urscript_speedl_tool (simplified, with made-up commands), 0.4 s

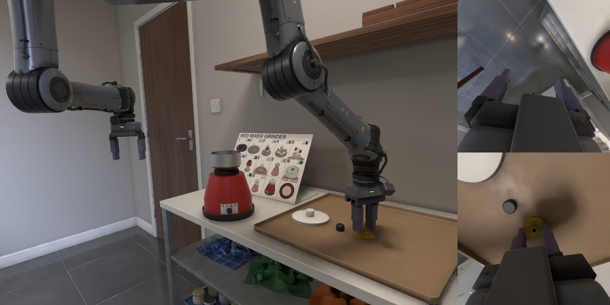R 368 331 722, 0 100 0, 95 0 30, 35. L -367 134 958, 0 100 0, 98 0 -20, 94. Base. Camera 365, -1 14 99, 100 5 0

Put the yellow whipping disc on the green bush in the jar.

right: speedl(in_tool([0.002, 0.001, 0.030, 0.00, 0.00, 0.00]), a=5)
right: rq_move(168)
left: speedl(in_tool([0.000, 0.000, 0.000, 0.00, 0.00, 0.00]), a=5)
left: rq_move(0)
set_base([0.000, 0.000, 0.000])
